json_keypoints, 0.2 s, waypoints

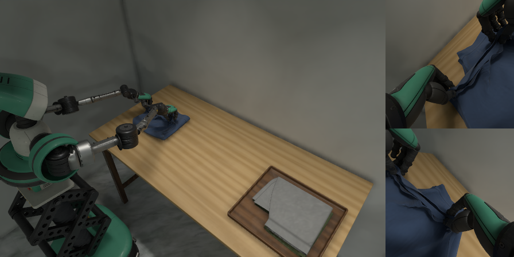R 749 -92 829, 12 3 -99, 96 25 12, 0, tips 18 37 125, 21 52 126, 8 50 126, -12 47 122, -28 49 109. L 745 97 824, 10 -3 -99, -96 24 -11, 0, tips 15 -36 125, 21 -51 126, 2 -50 125, -12 -47 122, -28 -49 109. Base. Camera -117 -1111 1930, 54 51 -67, 65 -75 -5
{"right": {"points": [734.7, -96.1, 947.7, 739.4, -94.6, 827.4, 758.6, -89.6, 829.8], "thumb": [17.5, 36.8, 124.7], "index": [21.3, 52.3, 126.2], "middle": [7.6, 49.7, 125.8], "ring": [-12.5, 46.8, 121.7], "little": [-27.6, 49.0, 108.9]}, "left": {"points": [732.6, 100.3, 943.7, 735.4, 99.0, 823.3, 754.7, 94.2, 825.5], "thumb": [15.5, -35.6, 124.8], "index": [20.8, -51.4, 126.0], "middle": [1.7, -49.6, 125.4], "ring": [-12.3, -46.9, 121.5], "little": [-27.9, -49.4, 109.4]}, "base": [0.0, 0.0, 0.000]}

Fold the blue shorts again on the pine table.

{"right": {"points": [733.0, -96.7, 948.0, 739.1, -95.3, 827.8, 758.3, -90.2, 830.4], "thumb": [20.5, 74.8, 105.7], "index": [18.3, 30.3, 116.3], "middle": [4.5, 38.8, 119.7], "ring": [-12.4, 47.0, 121.4], "little": [-27.5, 49.6, 108.9]}, "left": {"points": [731.7, 101.9, 943.0, 735.8, 100.5, 822.7, 755.4, 95.5, 825.1], "thumb": [20.0, -73.9, 105.6], "index": [18.6, -29.0, 114.9], "middle": [5.2, -39.5, 119.3], "little": [-27.7, -49.6, 109.4]}}
